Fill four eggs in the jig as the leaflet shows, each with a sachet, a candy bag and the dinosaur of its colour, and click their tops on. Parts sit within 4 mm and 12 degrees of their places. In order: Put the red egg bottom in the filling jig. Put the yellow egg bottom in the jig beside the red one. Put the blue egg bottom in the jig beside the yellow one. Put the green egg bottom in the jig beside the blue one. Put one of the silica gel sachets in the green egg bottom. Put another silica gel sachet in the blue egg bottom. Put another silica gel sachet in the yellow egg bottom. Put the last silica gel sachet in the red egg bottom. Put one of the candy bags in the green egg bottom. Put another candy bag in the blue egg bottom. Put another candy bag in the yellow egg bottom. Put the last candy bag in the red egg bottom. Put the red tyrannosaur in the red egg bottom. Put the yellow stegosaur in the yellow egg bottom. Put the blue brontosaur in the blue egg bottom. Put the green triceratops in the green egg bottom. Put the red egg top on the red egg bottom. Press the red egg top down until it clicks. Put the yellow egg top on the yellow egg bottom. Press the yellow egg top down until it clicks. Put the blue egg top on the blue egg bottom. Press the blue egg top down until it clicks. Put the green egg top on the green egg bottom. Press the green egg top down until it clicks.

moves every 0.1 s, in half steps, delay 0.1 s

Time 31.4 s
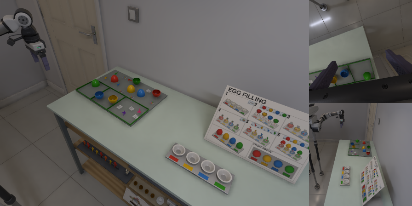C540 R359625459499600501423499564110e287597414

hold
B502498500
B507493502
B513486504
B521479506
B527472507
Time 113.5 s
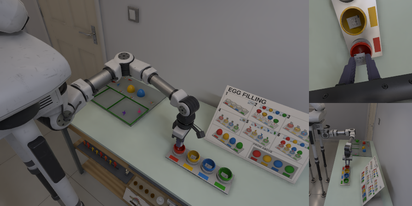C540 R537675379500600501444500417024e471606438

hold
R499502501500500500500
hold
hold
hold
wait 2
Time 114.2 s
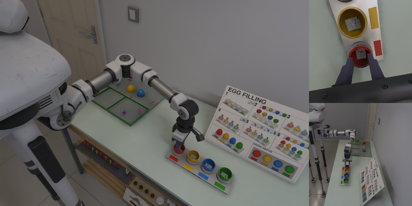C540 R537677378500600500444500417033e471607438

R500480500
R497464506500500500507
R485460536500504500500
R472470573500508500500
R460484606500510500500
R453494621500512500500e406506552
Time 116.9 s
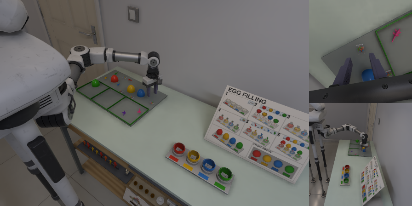C540 R503673466500600500422500438040e414609457

R500560500
R500548500
R500536500
R500526500
R500516500
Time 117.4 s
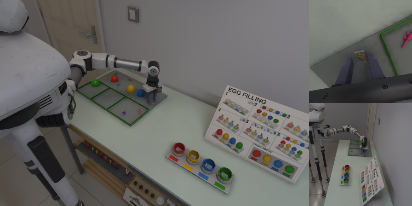C540 R503685466500600500421500438034e415614457

hold
hold
R500498500500500500485
hold
R500500500
hold
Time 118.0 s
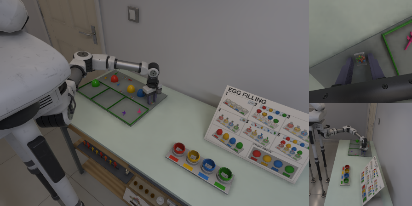C540 R503687466500600500422500438022e415615457

hold
hold
R500500500500500500496
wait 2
R500482500
R500462497
R505432491
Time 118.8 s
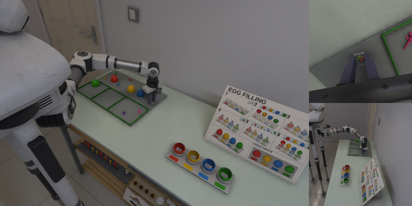C540 R504683466500600500422500438022e415613457

R514416480500498500500
R538428445499496499500
R560458411499494501500e555484497
R575486389499492501500
R578496386500492500500
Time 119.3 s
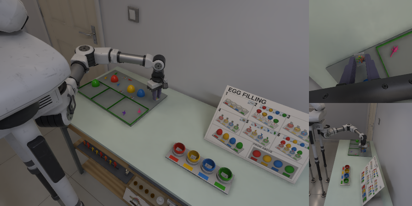C540 R514670451500600500424500435022e424606456

R578500386500492500500
R578500386500492500500
R578502386499490499500
R575500386499492499500
R575500386500492500500
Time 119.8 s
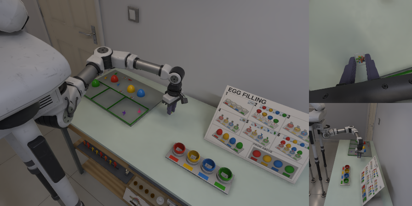C540 R533670422500600500429500429022e448606451

R576500385500492500500
R578500386501492499500
R575500386500492497500
R575500386499492499500
R575500386499492499500
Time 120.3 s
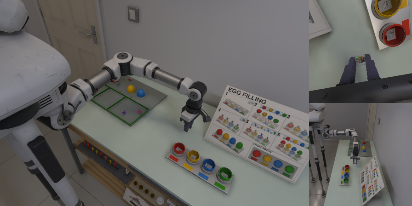C540 R552670393500600500434500424022e473606436

R575500386500492500500
R575500386501492499500
R575500386501492499500
R575500386500492497500
R572498392499492499500
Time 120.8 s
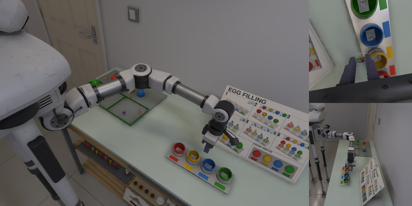C540 R571670365499600500440500420022e495607412

R567500401499492499500
R552512422499494499500
R537526447500496497500
R521534475
R510534490501500499510
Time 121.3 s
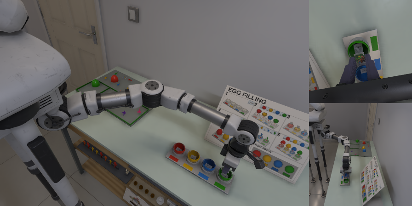C540 R583674347500600500444500417022e504611390

R503522500500500500509
R500510500
hold
hold
hold
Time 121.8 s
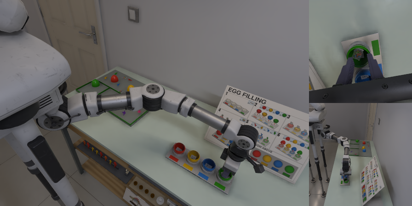C540 R583677347500600500444500417031e504613390

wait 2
R500480500
R494462506500498500518
R472460532500488500500
R445474564500478500500
R423486592500470500500
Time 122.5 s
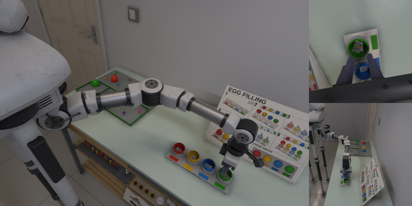C540 R578670353500600500450500413035e501608399

R412494604500466500500
R406500610500462500500e422492625
R405502611500462503500
R405502611500462503500
R405500611499464501500
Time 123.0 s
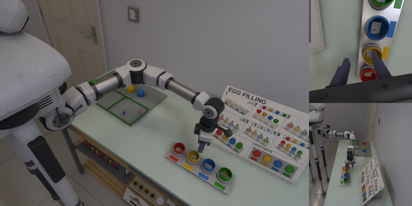C540 R555670380501600500479500402049e480605430

R404500610499464501500
R405500611499462501500
R405502611501462501500
R405502611501462501500
R404500610500464503500
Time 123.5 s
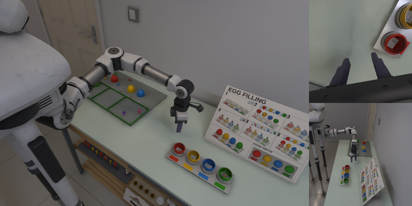C540 R531670407501600500511500401049e452602449

R404500610499464501500
R404500610500464500500
R406500610500464500500e379500520
R406500610501464501500e381502511
R405500608500464503500
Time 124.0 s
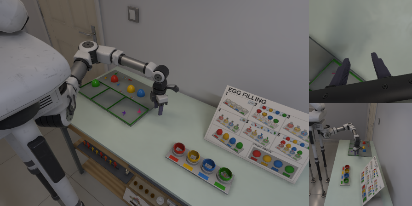C540 R507670434501600500542500409049e420601456

R404500610500462503500
R405500608500462500500
R405500608500464500500
R406500607500466500500
R412500598501468501500
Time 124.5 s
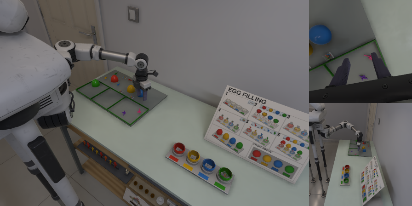C540 R484669462500600499568499427049e395600453

R423500587501470501500
R442500566501478501500
R461500543500484500500
R481500520
R493500507
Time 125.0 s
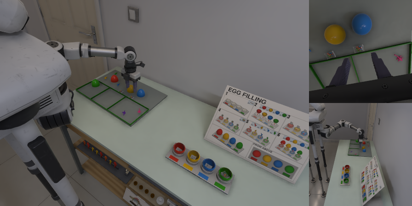C540 R471670476500600500580500441049e385601450

hold
hold
R500514500500498500494
R501528501
R501548501500498500500
R499558501
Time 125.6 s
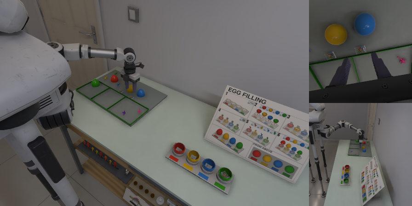C540 R471675477500600500581500441049e385603450

R499558501
R500550500
R500536500
R499528499
R500514500
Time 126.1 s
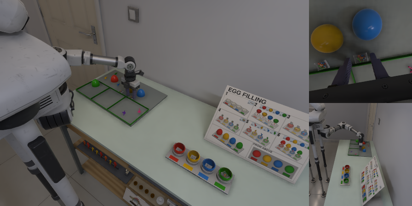C540 R470686477500600500581499441043e386609451

hold
hold
R500500500501500501486
hold
hold
hold
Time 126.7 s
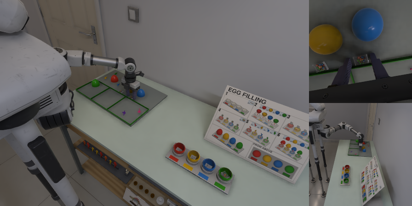C540 R470687477500600500581500441035e386609451

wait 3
R500500500500500500497
hold
hold
R500482500
R501462499
R507432493500502500500e500476497
R515418481499506499500e501466496
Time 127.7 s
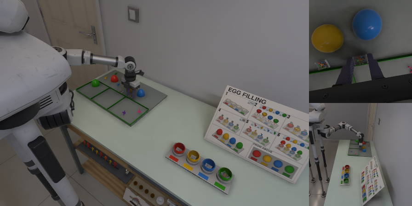C540 R471682477500600501581500441032e386606451

R543430452499518499500e520468502
R567458421500530500500
R585484399499536501500
R587496397499538501500
R587500397500538500500
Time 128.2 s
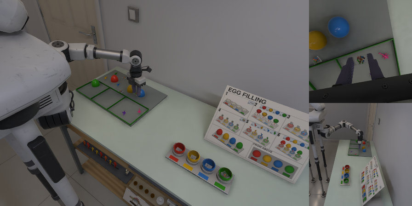C540 R484670460500600500567500426032e397600453

R588500396500538500500
R589500395500538500500
R588500396499538499500
R585500396499538499500
R587500395499540499500
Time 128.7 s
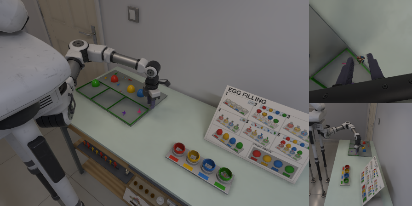C540 R506670434500600500539500408032e422600455

R587500395500540500500
R588500396500538500500
R587500395500538500500e614514470
R587500395499538499500
R585500396499538499500
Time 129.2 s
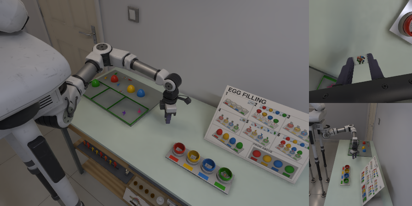C540 R528670408499600500505500400032e452602449

R585500396499538499500
R585500396501538499500
R585500396501538499500
R585498396499538499500
R585500396499538499500
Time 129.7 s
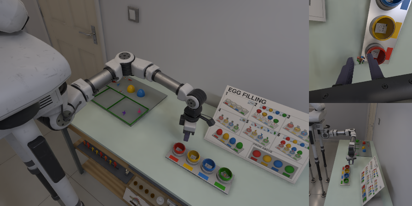C540 R549670381500600500472500404032e479605431

R582500402499536499500
R574502410501534499500
R556514432501526499500
R538528454501518499500
R521536478499508499500
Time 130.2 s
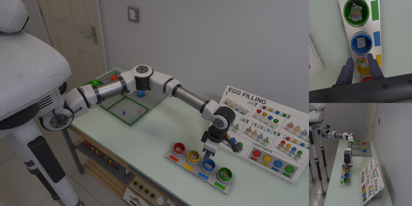C540 R567671360499600501446500416032e495608411

R510534493499504499509
R503522500
hold
R500500500
hold
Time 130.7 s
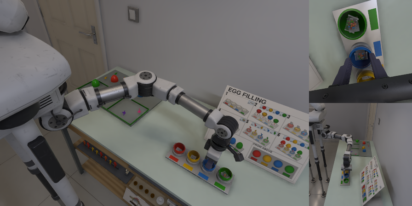C540 R569677358500600500444500417041e496611410

hold
R499482501
R494464506500500500509
R475460529500508500500
R450470558500518500500
R429484587500528500500
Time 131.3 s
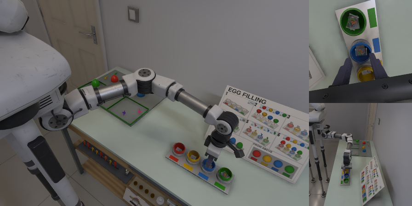C540 R566671361500600500441500419041e492607416

R416494597500532500500
R409500604500534503500
R408500606500534503500
R409500607499534501500
R408502606500534500500e390504575
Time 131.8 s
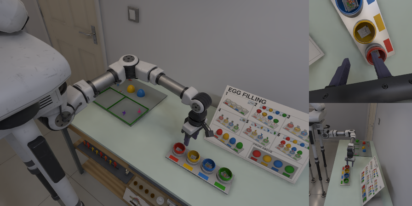C540 R544669386500600500421500439050e468605440

R408502606501536501500e388508565
R408502606501536501500
R409500604499534501500
R409500604499534501500
R408500606500534503500
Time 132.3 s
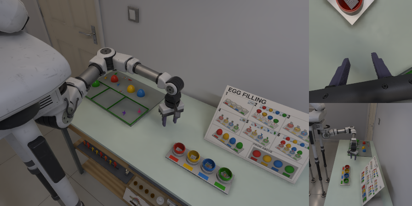C540 R521670412501600500406501465050e438606454

R408502606501534501500
R408502606501534501500
R409500604500534500500
R409500604500534500500
R409500604500534500500
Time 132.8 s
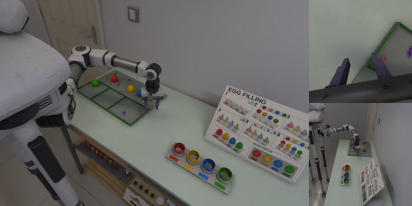C540 R498670438501600500400501494050e407607456

R408500606501534501500
R406500604501534501500
R408500603500534503500
R408500603499534501500
R408500603500534500500
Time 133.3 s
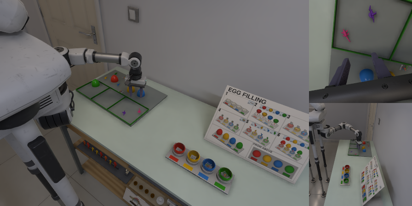C540 R476670465500600500403500524050e385609451

R409500601501534499500
R417500593501532501500
R428500581501528501500
R448500561501520501500
R464500540500514500500
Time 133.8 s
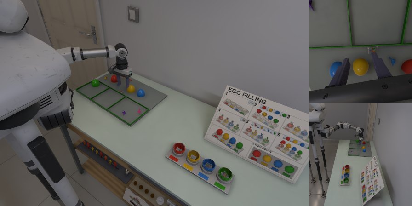C540 R455670488500600500413500548050e375610446

R484500520
R493500507
hold
hold
R501512501500498500494
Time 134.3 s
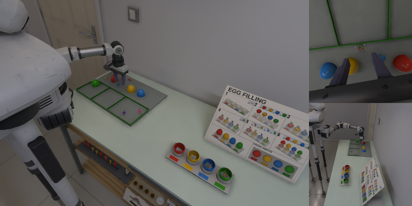C540 R452670492500600500415500552050e374610446

R500528503500496500500
R500548503500494500500e503530503
R500560503e500538503
R500558500
R500546500
